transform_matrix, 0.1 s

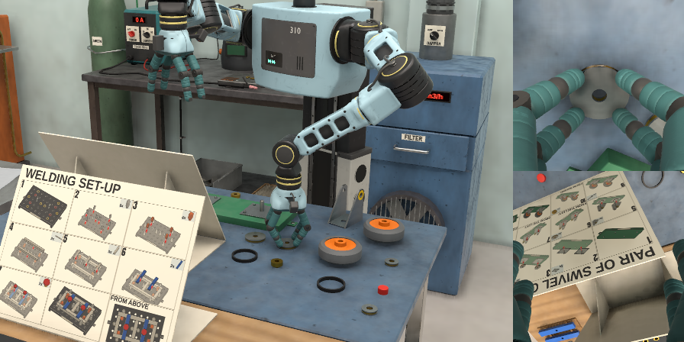R 548 55 1184, 0 0 -100, 0 100 0, 112, tips 19 -66 131, 19 66 131, -19 66 131, -19 -66 131. L 363 234 820, 0 0 -100, 77 -64 0, 23, tips 19 21 131, 19 -19 132, -19 -20 132, -19 20 131. Base. Camera 1463 1202 1495, -68 -66 -33, -70 71 1
right matrix: -1.000 0.000 -0.002 0.548 0.000 1.000 -0.002 0.055 0.002 -0.002 -1.000 1.184; gripper: 0.112; thumb: 0.019 -0.066 0.131; index: 0.019 0.066 0.131; middle: -0.019 0.066 0.131; ring: -0.019 -0.066 0.131
left matrix: 0.641 0.768 0.001 0.363 0.768 -0.641 0.001 0.234 0.002 0.000 -1.000 0.820; gripper: 0.023; thumb: 0.019 0.021 0.131; index: 0.019 -0.019 0.132; middle: -0.019 -0.020 0.132; ring: -0.019 0.020 0.131
base: 0.000 0.000 0.000

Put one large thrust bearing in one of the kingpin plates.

right matrix: -1.000 0.000 -0.002 0.548 0.000 1.000 -0.001 0.056 0.002 -0.001 -1.000 1.184
left matrix: 0.641 0.767 0.001 0.362 0.767 -0.641 0.002 0.235 0.002 0.000 -1.000 0.817; gripper: 0.007; thumb: 0.019 0.019 0.131; index: 0.019 -0.010 0.131; middle: -0.019 -0.016 0.131; ring: -0.019 0.019 0.131
